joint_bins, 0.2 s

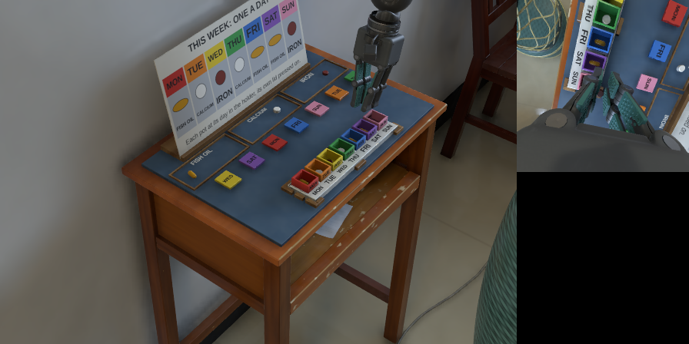R joints 154 32 20 119 -31 -47 -65, 626 -200 876, -1 26 -97, 100 5 0, 12. Torso joints 424. Camera -178 977 1929, 51 -55 -66, -74 -68 -1

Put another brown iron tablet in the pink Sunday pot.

131 128 126 137 126 134 131 22 128
